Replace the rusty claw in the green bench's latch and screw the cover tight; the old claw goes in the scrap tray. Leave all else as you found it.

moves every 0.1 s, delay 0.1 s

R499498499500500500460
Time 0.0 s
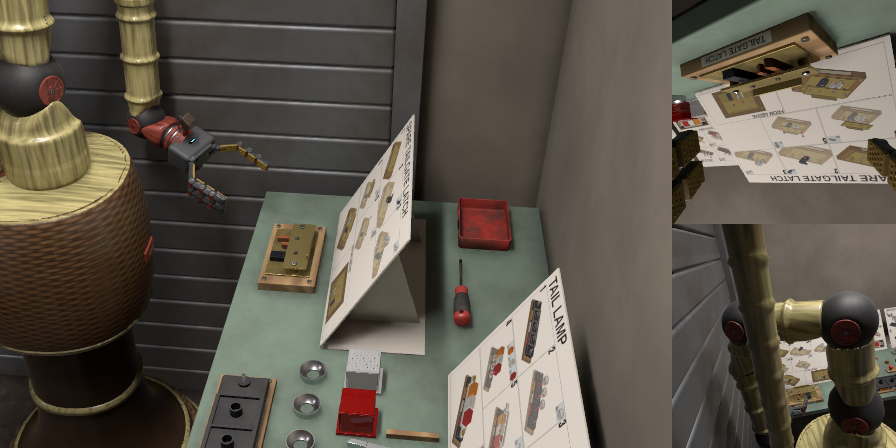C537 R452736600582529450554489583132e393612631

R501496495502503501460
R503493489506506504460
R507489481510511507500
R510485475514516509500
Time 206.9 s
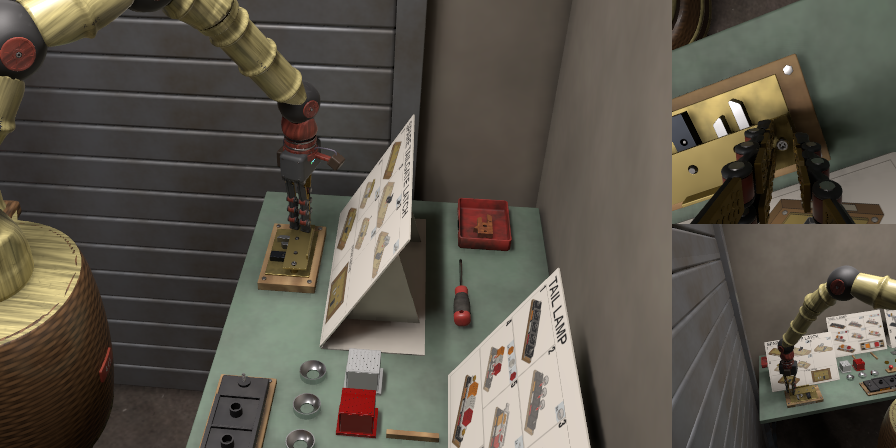C537 R480753594500600500543500590016e424606549

R499498499500555500500
R500498499500557500500
R500498499500557500500
R499498499501557500500
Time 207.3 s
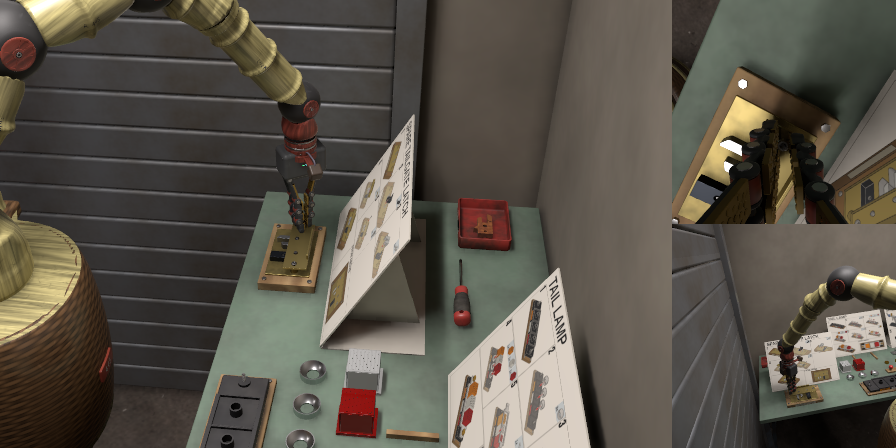C537 R480753594500600500594500533008e424606549

R499498499501557500500
R499498499500557500500
R499498499500557500500
R499498499500557500500
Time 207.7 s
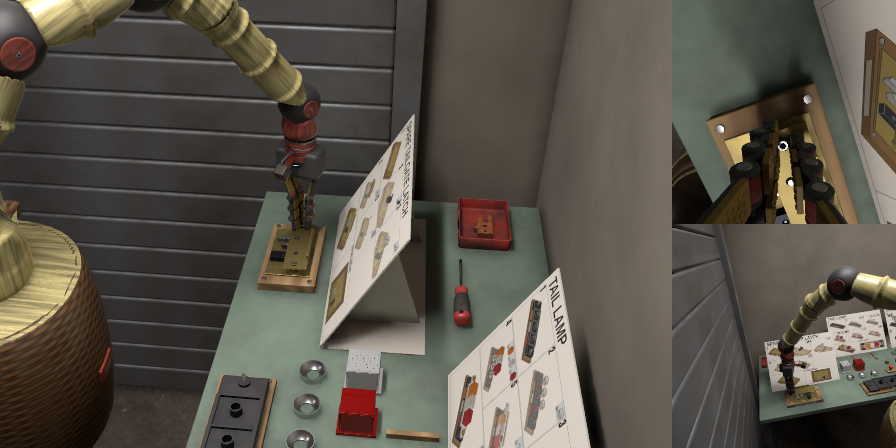C537 R480753594500600500582500443008e424606549

R499498499501557500500
R499498499501557500500
R499498499500557500500
R499498499500557500500
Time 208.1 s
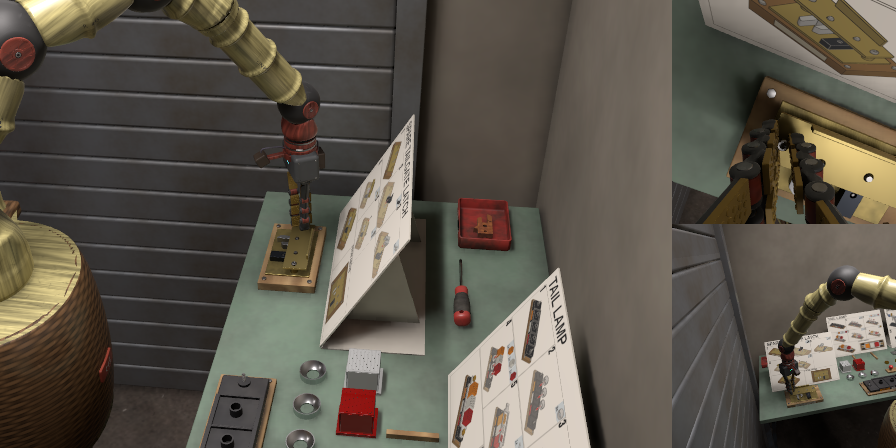C537 R480753593500600500513500401008e424606549

R499498499500557500500
R499498500501557500508
R499498500501557500500
R499498500500553500500
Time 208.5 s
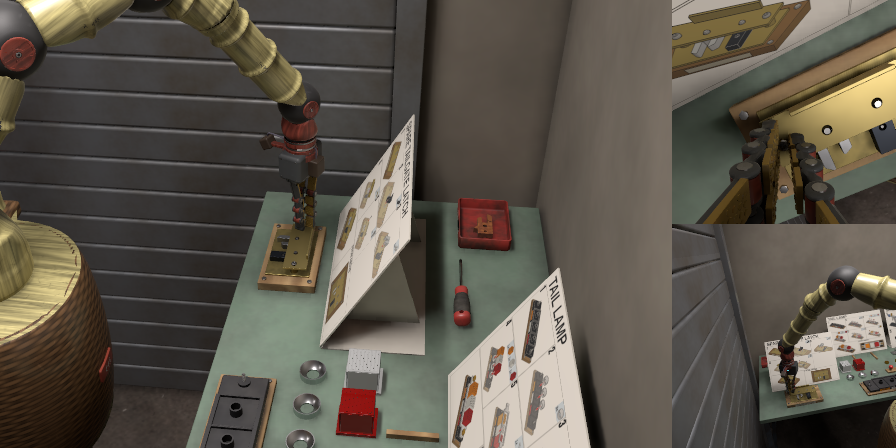C537 R480753593500600500443500418008e424606549

R499497500500534500500
R499497499500509499500
R498497498500479499500
R498498498500455500500
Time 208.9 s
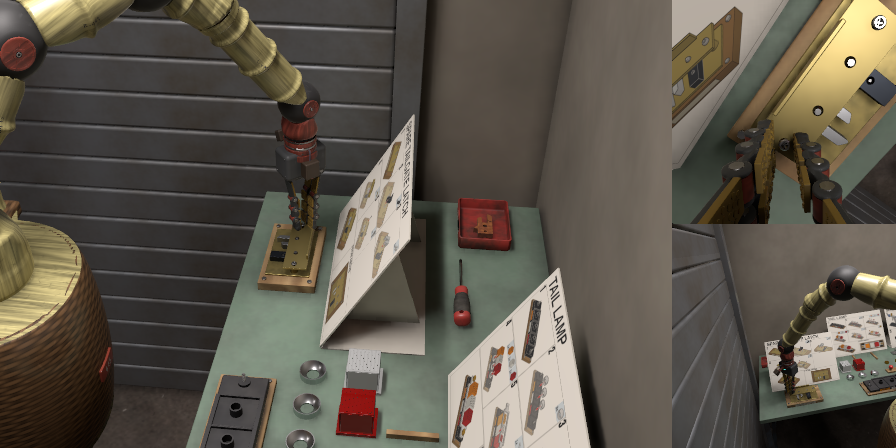C537 R480753594500600500423500436016e424606549

R499498499500445500500
R500498499500443500500
R500498499500443500500
R499498499500443500500
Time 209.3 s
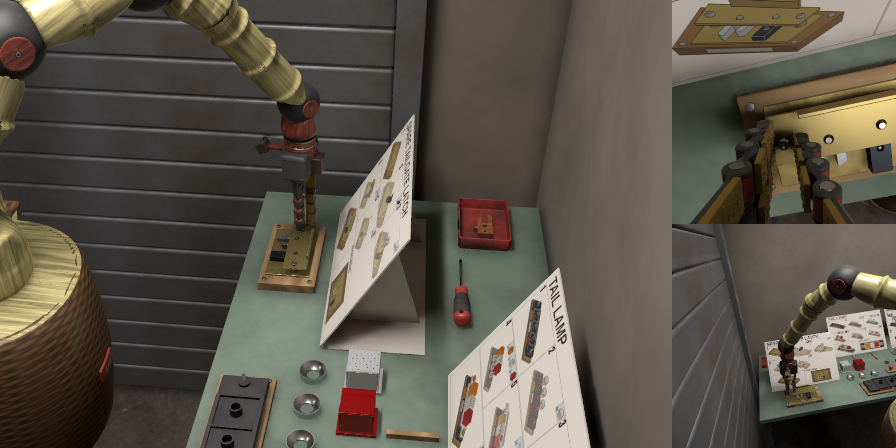C537 R480753594500600500484500401016e424606549

R499498499500443500500
R499498499500443500500
R500498499500443500500
R500499500500443500500
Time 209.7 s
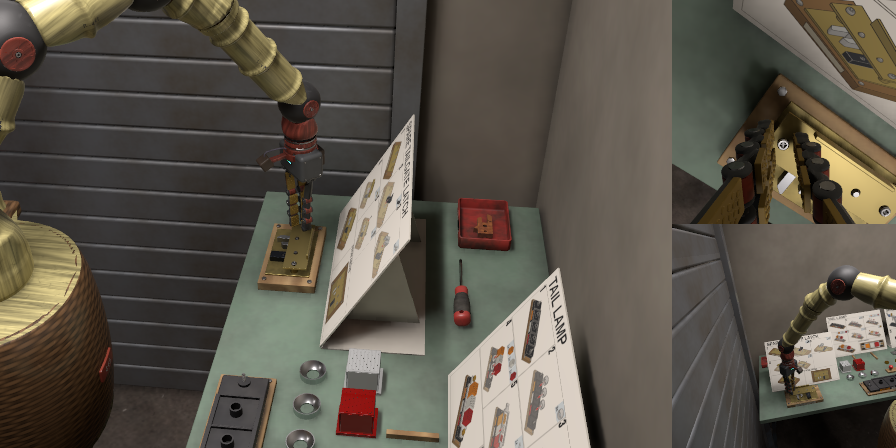C537 R480753594500600500563500422016e424606549

R499499500500443499500
R499498500500443499500
R499498499500443500500
R499498499500443500500
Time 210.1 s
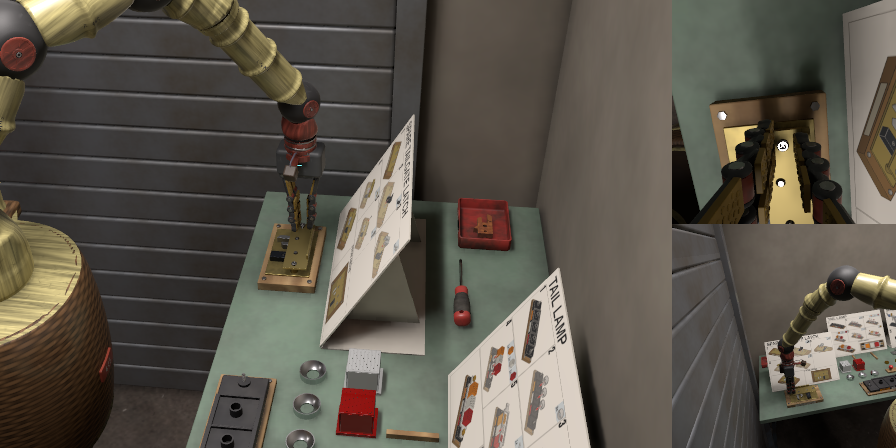C537 R481753594500600500600500505016e424606549

R499499499500443500500
R499498500500443500491
R498498500500443500500
R498498500500447499500
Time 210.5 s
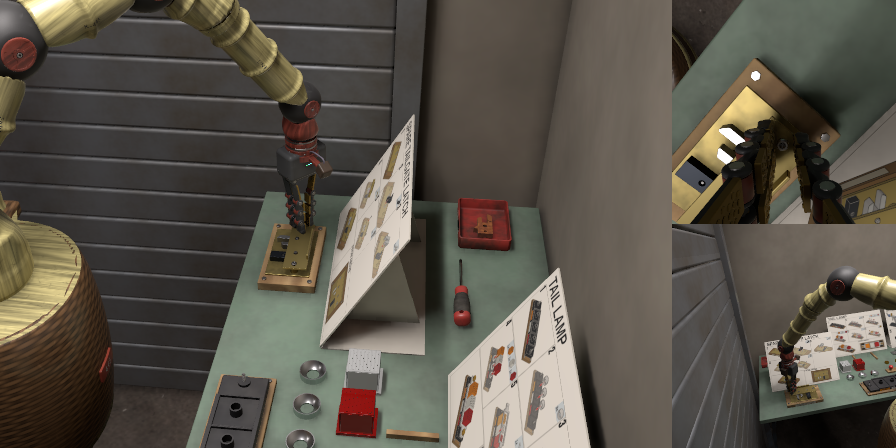C537 R480753594499600500571500570016e424607549

R499498499500466499500
R499498499500491500500
R499498499501521500500
R500498499501545500500
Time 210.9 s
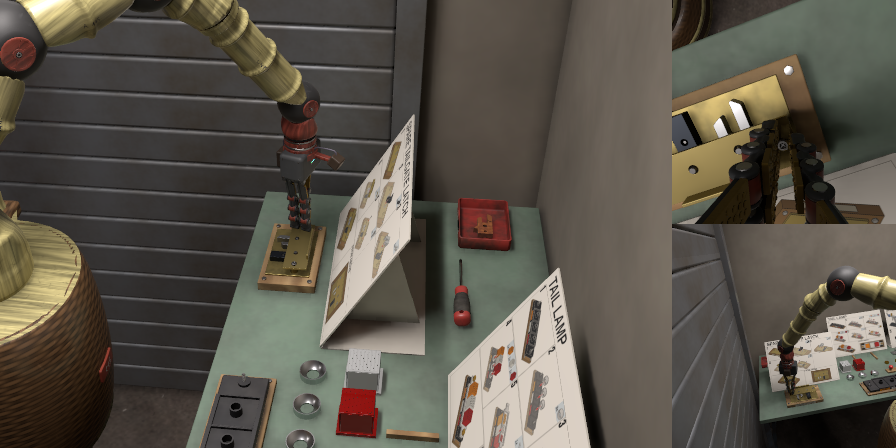C537 R480753594500600500542500591008e424606549

R500498499500555500500
R500498499500557500500
R499498499500557500500
R499498499501557500500
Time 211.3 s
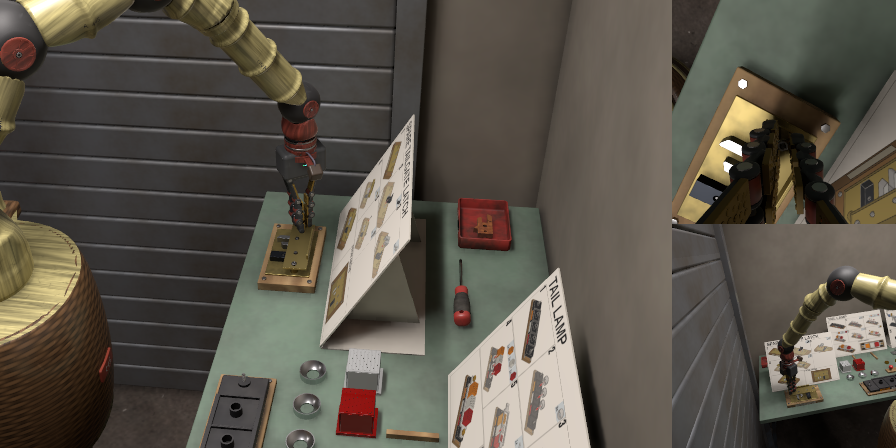C537 R480753594500600500597500523008e424606549

R499498499501557500500
R499498499500557500500
R499498499500557500500
R499498499500557500500
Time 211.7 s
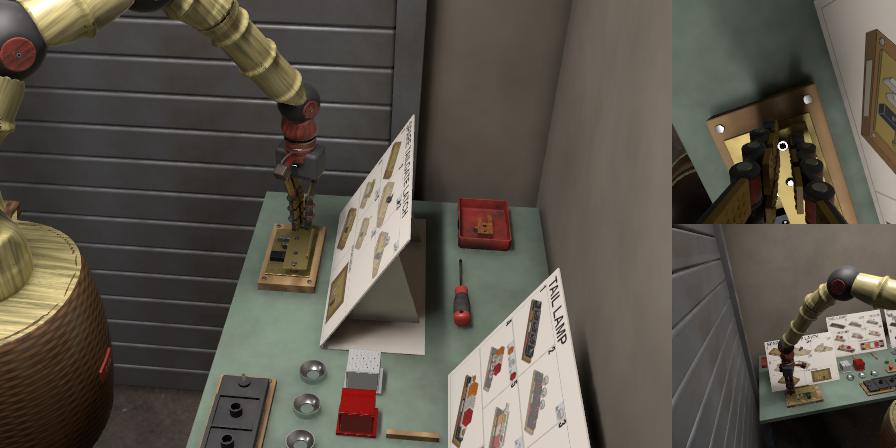C537 R480753594500600500582500443008e424606549

R499498499501557500500
R499498499501557500500
R499498499501557500500
R499498499500557500500
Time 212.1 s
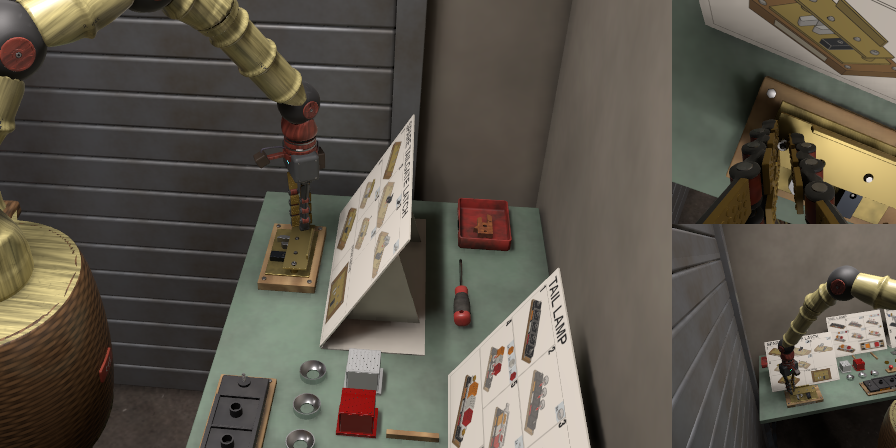C537 R480753593500600500523500403008e424606549

R499498500500557500500
R499498500501557500508
R499498500501557500500
R499498500500553500500
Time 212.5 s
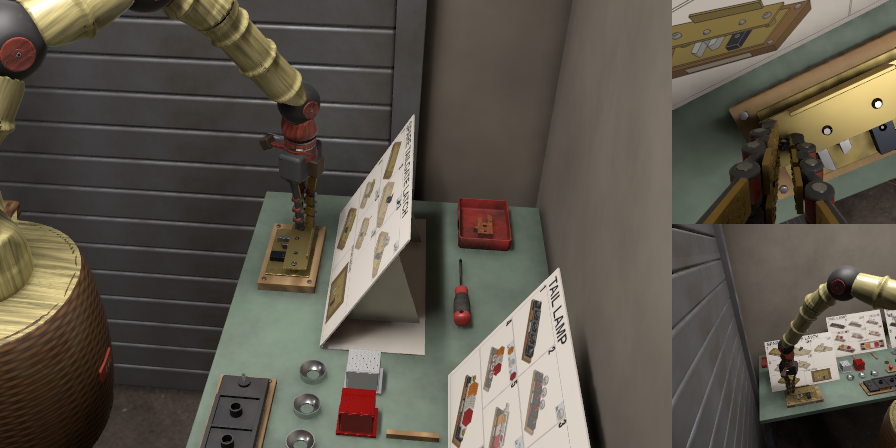C537 R480753593499600500435500424008e424606549

R499497500500534500500
R499497500500513499500
hold
R498498498
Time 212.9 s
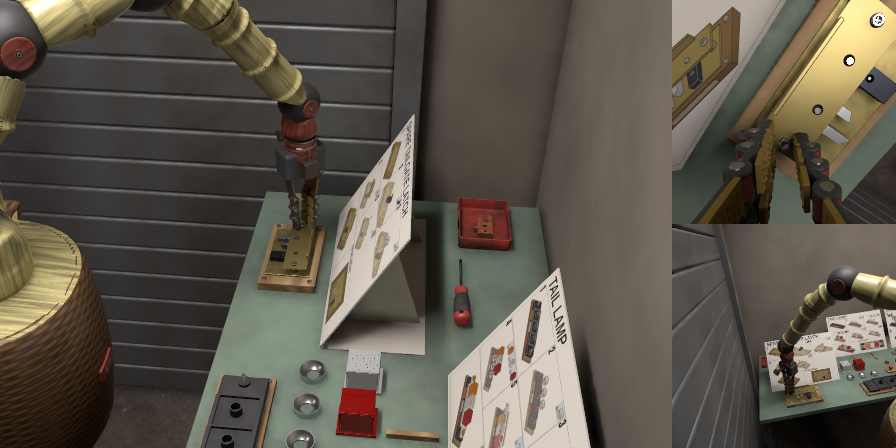C537 R480753594500600500415500447016e424606549

hold
hold
hold
hold
R499498499500477500500
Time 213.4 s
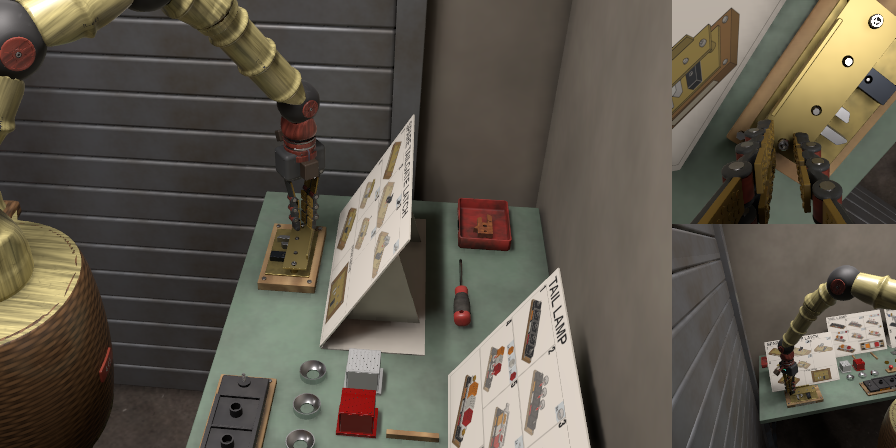C537 R480753594500600500415500447016e424606549

R499497499500454500500
R499497499500444500500
R499498499500443500500
R500498499500443500500
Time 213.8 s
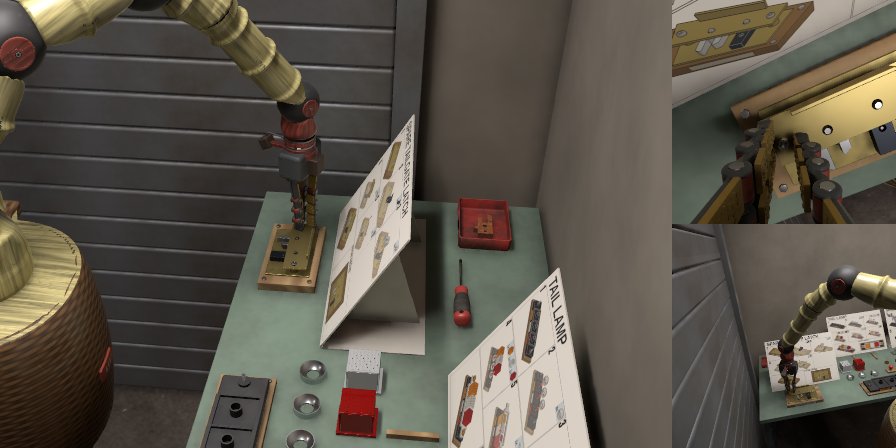C537 R480753594500600500464500407016e424606549

R500498499500443500500
R500498499500443500500
R499498499500443500500
R499498499500443500500
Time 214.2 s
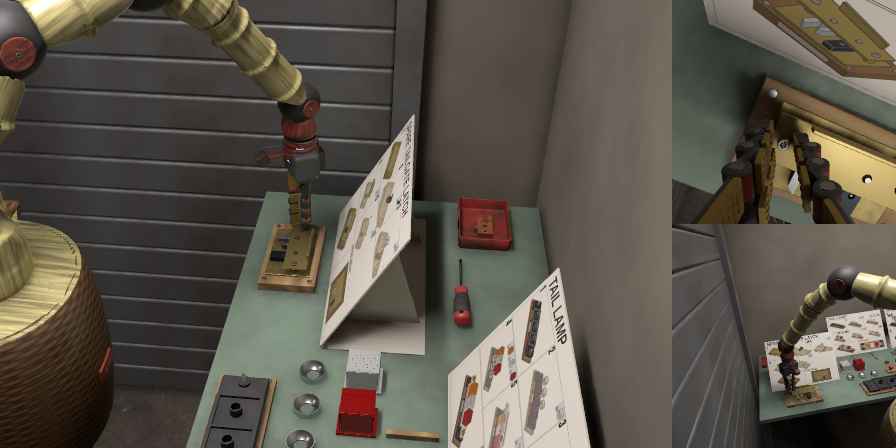C537 R480753594500600500545500411016e424606549

R499498499500443500500
R499499499500443500500
R499499500500443500500
R499499500500443499500
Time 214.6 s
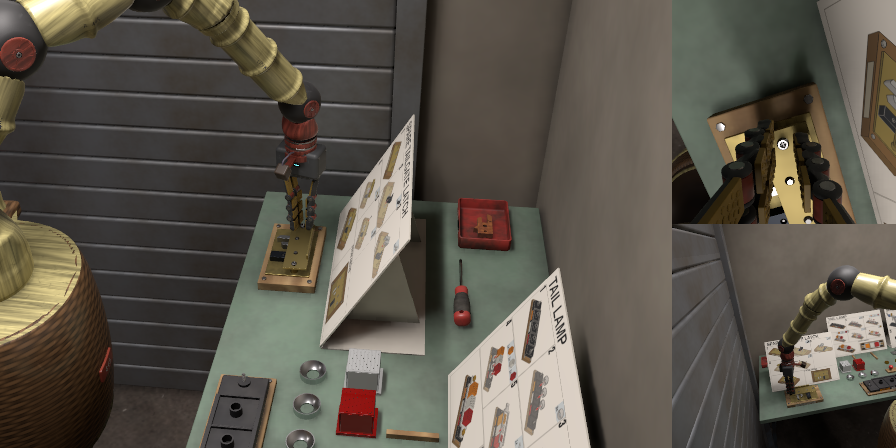C537 R480753594499600500596501474016e424606549

R499498500500443499500
R499498499500443500500
R499498499500443500491
R499498499500443500500
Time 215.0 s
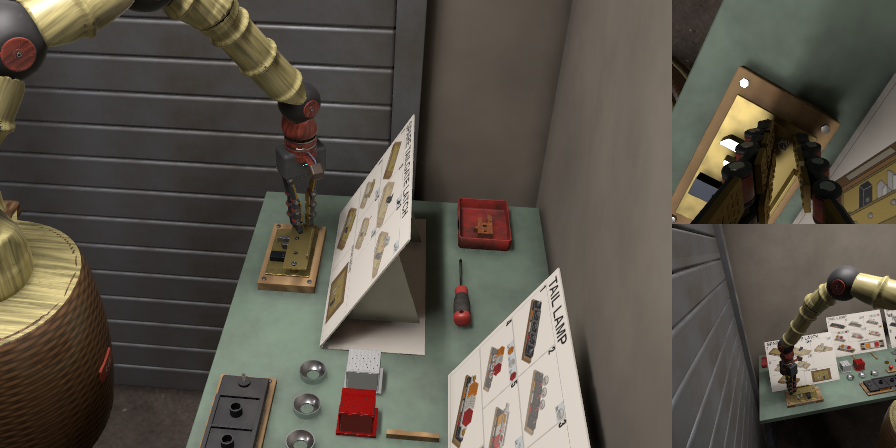C537 R480753594500600500584500554016e424606549

R498498500500447500500
R499498500500466500500
R499498499500491500500
R499498499501521500500
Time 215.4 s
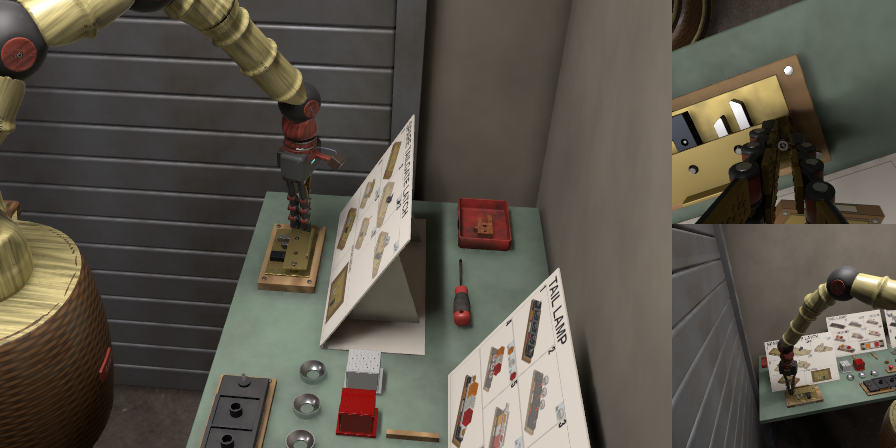C537 R480753594499600500538501593009e424606549

R499498499501545499500
R499498499500556500500
R499498499500557500500
R499498499500557500500
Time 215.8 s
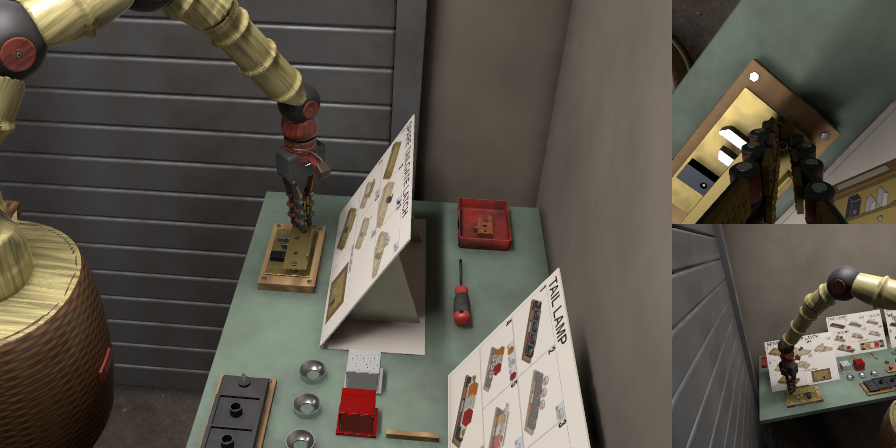C537 R480753594500600500586500552008e424606549

R499498499500557500500
R499498499500557500500
R499498499501557500500
R499498499501557500500
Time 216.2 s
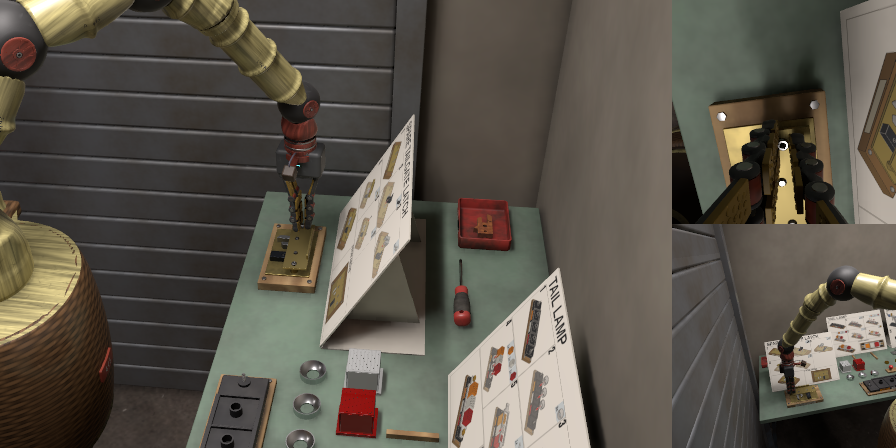C537 R480753594500600500596500471008e424606549

R499498499501557500500
R499498499500557500500
R499498499500557500500
R499498499501557500500
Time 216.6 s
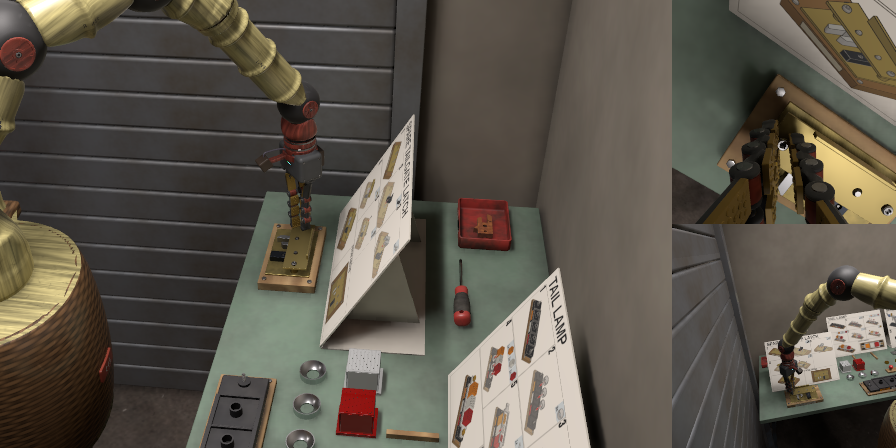C537 R480753593500600500543500410008e424606549

R499498499501557500500
R499498499501557500500
R499498500500557500508
R499498500500557500500
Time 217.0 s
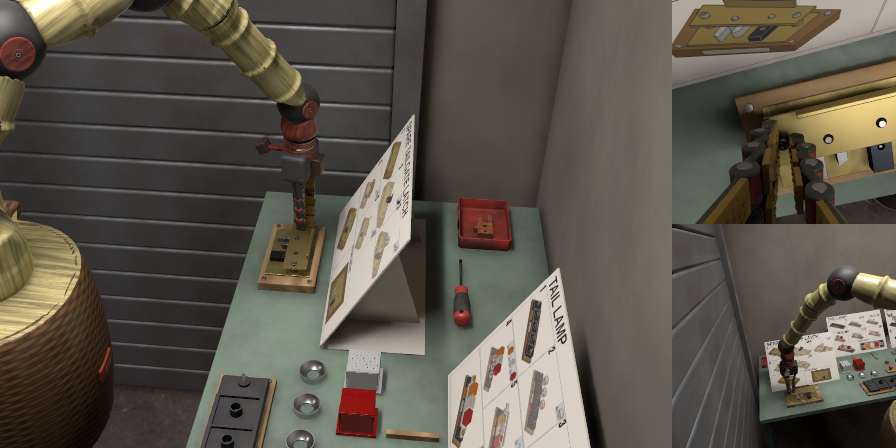C537 R480753593500600500461500408008e424606549

R499498500501553500500
R499497499501534500500
R498497498500509500500
R498497499500479500500
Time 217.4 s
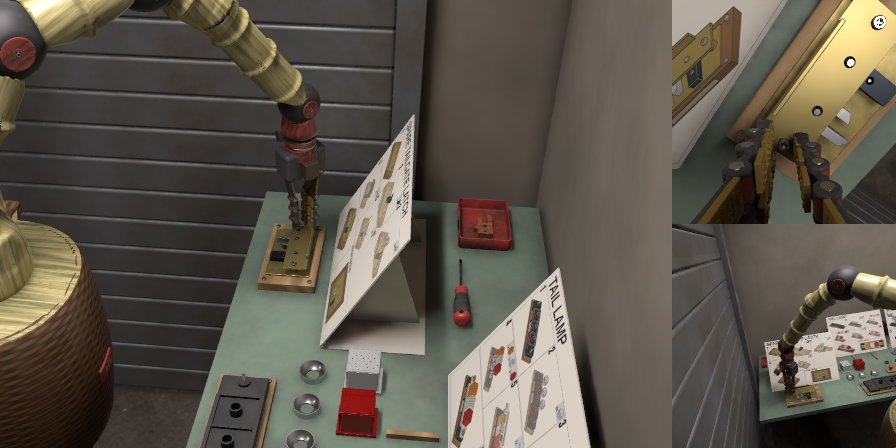C537 R480753593500600500416500446016e424606549

R499498499500455500500
R499498499500445500500
R500498499500443499500
R500498499500443499500
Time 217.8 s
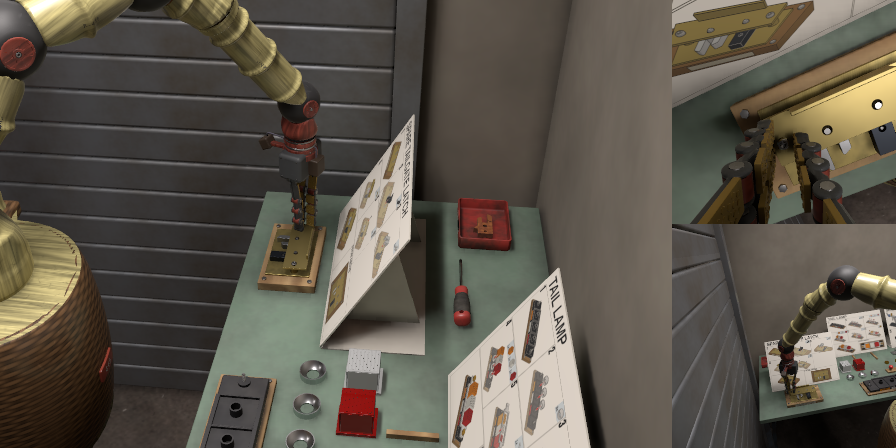C537 R480753594500600500463500407016e424606549

R499498499500443500500
R499498499500443500500
R500498499500443500500
R499498499500443500500
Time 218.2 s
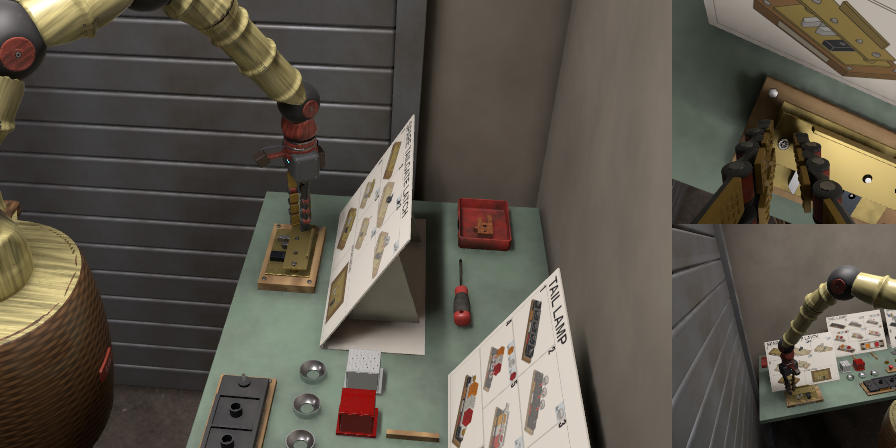C537 R480753594500600500554500416016e424606549

R499499500500443500500
R499499500500443500500
R499499499500443499500
R499498499500443499500
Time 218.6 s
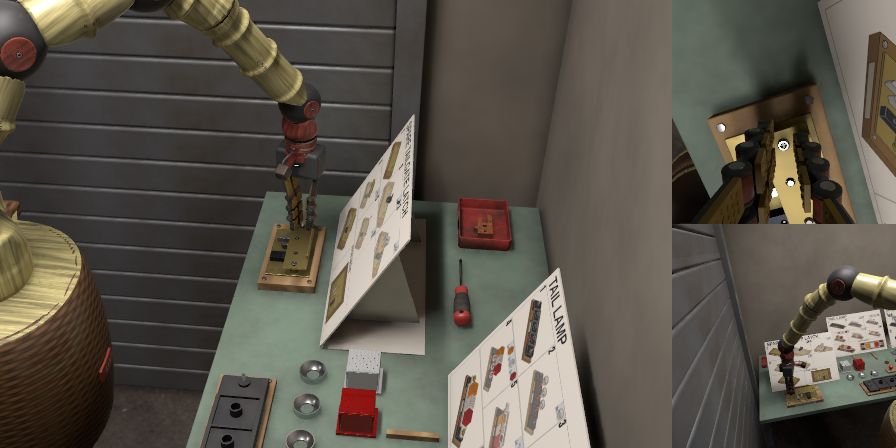C537 R480753594499600500596501474016e424606549

R499498499500443500500
R499498500500443500500
R499499500500443500491
R499499500500443499500
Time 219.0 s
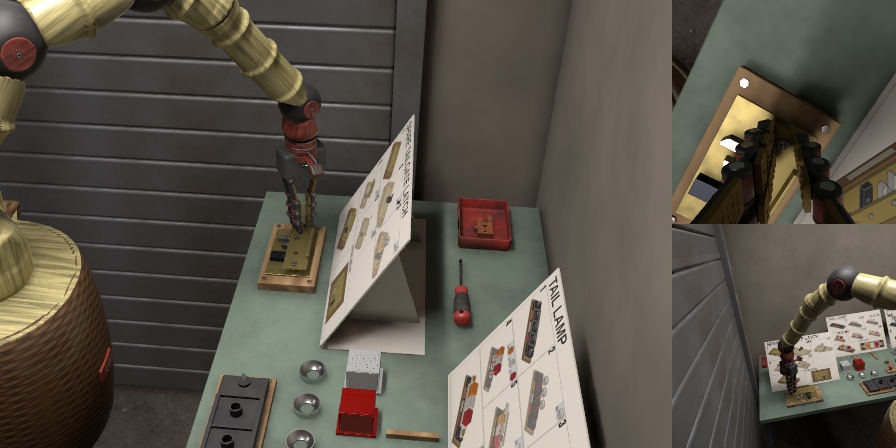C537 R480753594499600500578500563016e424607549

R499498499500447499500
R498497499500466500500
R498498499500491500500
R499498499500521500500
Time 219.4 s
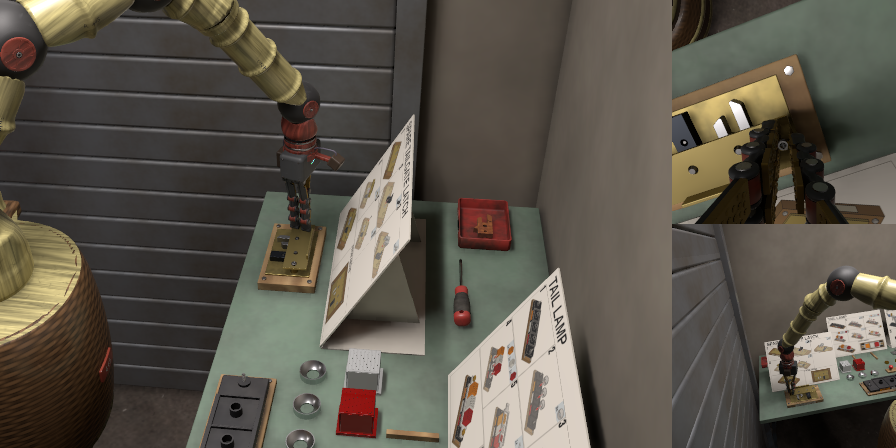C537 R480753594500600500538500593009e424606549

R499498499500545500500
R499498499500556500500
R499498499501557500500
R499498499501557500500
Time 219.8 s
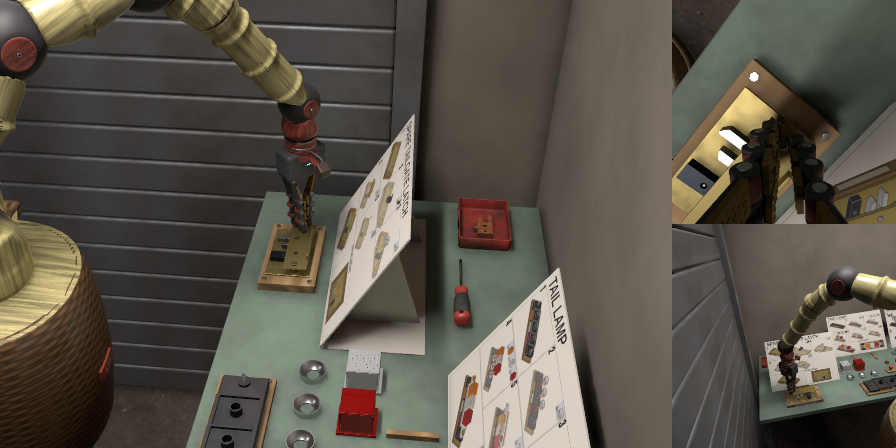C537 R480753594500600500586500552008e424606549

R499498499500557500500
R499498499500557500500
R499498499500557500500
R499498499501557500500
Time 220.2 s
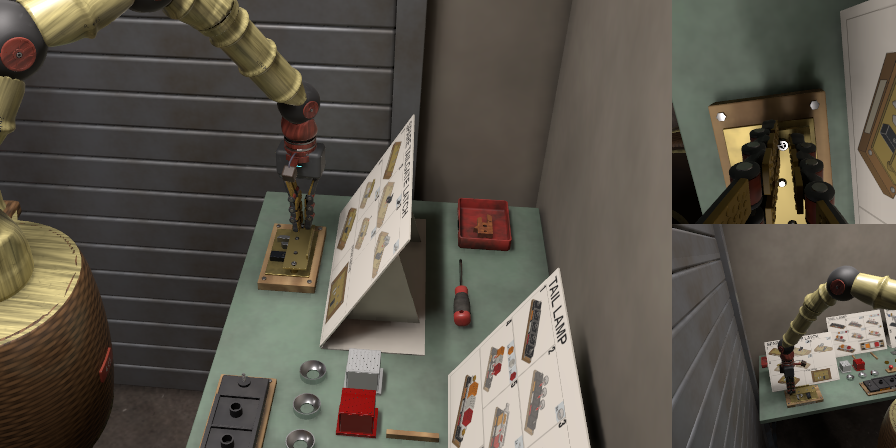C537 R480753594500600500592500461008e424606549

R499498499501557500500
R499498499501557500500
R499498499500557501500
R498498499500557500500
